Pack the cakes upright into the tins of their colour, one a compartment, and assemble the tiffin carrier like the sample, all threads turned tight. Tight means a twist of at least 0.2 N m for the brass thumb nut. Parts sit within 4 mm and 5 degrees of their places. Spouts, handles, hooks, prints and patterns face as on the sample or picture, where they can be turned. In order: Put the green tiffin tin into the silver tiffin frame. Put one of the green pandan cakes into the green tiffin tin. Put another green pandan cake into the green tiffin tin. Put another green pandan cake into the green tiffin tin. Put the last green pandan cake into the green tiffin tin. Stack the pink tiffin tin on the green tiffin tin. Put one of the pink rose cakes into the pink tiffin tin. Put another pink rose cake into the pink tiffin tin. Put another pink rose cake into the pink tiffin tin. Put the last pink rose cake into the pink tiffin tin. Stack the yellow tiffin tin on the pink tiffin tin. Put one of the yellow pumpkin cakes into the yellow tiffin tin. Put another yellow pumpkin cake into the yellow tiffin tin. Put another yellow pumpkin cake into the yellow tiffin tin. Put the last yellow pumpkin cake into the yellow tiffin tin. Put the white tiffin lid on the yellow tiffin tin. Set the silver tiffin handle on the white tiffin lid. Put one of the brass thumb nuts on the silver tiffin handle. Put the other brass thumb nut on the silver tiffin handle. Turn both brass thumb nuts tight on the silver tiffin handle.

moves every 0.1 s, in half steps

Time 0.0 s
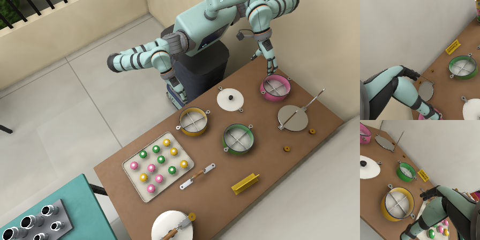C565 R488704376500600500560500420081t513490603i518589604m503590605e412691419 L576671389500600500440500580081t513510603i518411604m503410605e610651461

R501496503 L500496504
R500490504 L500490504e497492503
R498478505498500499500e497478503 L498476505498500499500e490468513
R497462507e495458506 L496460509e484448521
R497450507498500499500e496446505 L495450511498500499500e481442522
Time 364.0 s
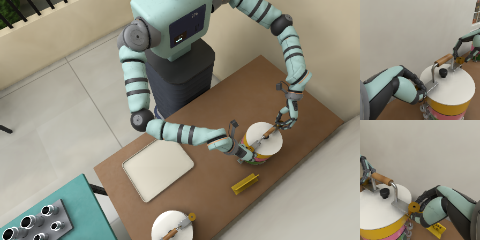C565 R560705308541584536567500425017t513525604i520558606m503551603e455672331 L595704338451584476457500590003t512466602i517461601m509440607e606668444

Rt499499500i499501500m500502500 Lt500502500i500498500m501498500
Rt500498500i500502500m500503500 Lt499502500i500497500m501497500
Rt500496500i500504500m500505501 Lt500504500i500495501m501496500
Rt500492500i499505499m500508501 Lt500513501i500482504m498493499
Rt500493501i499502500m500507502 L503500505500500500500t501513502i500476505m496496499
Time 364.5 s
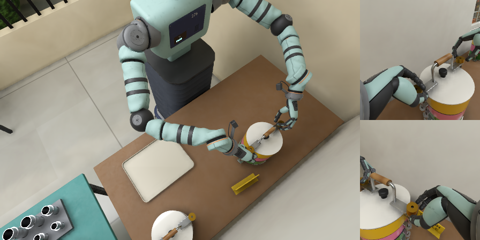C565 R560704307541584536566500425028t513519604i519563605m503558604e455672330 L595704338451584477457500590018t512475603i517455601m509434606e606668444

Lt501511502i501473505m496500499
Ri499500500m500503501 Lt501506501i501474503m496504499
Li501480501m497506499
Ri499500500 Lt500502500i500501500m497506499
Li500509500m498506499
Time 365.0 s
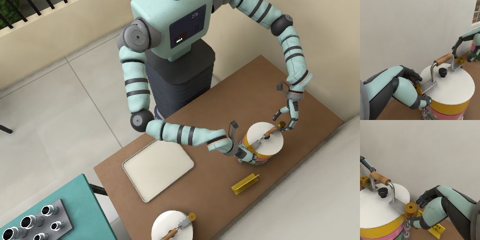C565 R560705307541584536566500425034t513516605i518563606m503562605e455672330 L596704338451584477457500590038t513483604i518429605m504434606e606668444

Li500511500m498506499
hold
hold
Lm499506498
Lm499506498
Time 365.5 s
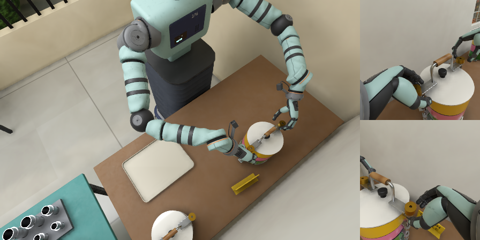C565 R560704307541584536566500425034t513516605i518563606m503562605e455672330 L596704338451584477457500590034t512484604i518438605m503436605e606668444

R504496507500490500500 L508498505500490500500
R510496512498474501500 L518498505500476500500m500505499
R510496512498466501500 L514498508500468500500
R506496506500464500500 L504498507500468500500
R503496501500464500500 L499496506500468500500
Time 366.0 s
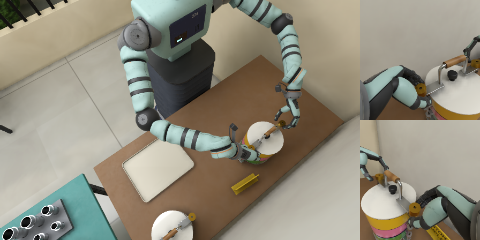C565 R562705309529584546584500446034t513516605i518563606m503562605e460671331 L599704338458584466437500578033t512484604i518438605m503438605e607668446

R500496500500466500500 L495496503500466500500e496506498
R498494501500466500500 L493496504500466500500
R499496503500464500500 L493496504500468500500m501502500
R501496502500464500500 L495496503500468500500
R501496502500466500500 L495496503500468500500
